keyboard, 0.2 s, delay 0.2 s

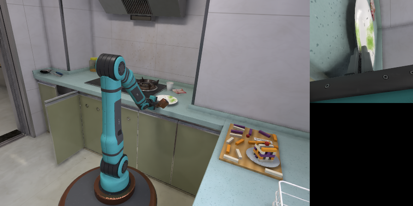R 74 628 1483, 61 25 75, 16 -97 19, 3. Base. Camera 1030, 2 39 92, 100 -6 0

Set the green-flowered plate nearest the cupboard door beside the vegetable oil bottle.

> d1 z11
